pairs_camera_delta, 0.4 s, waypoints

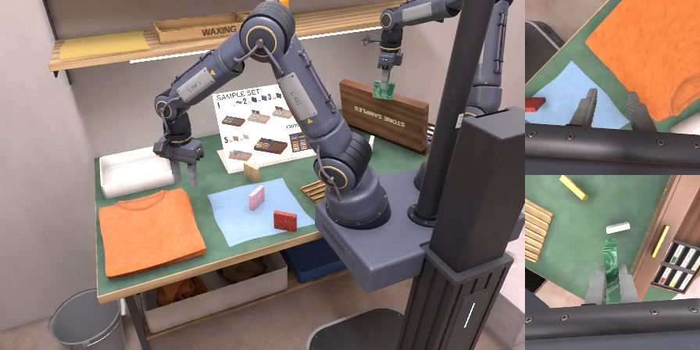R 435 -321 1378, 3 83 55, 45 -50 74, 14. L -210 14 1058, 3 84 55, -91 -20 36, 40. Base. Camera 1614, -4 -84 -55

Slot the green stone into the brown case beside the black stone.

R: position x=+76 y=-42 z=+8 rotation rx=+0.2 ry=+5.4 rz=+3.5 grip=-14 | L: position x=+0 y=+0 z=+0 | base forward=+0 left=+0 turn_left=+0.0
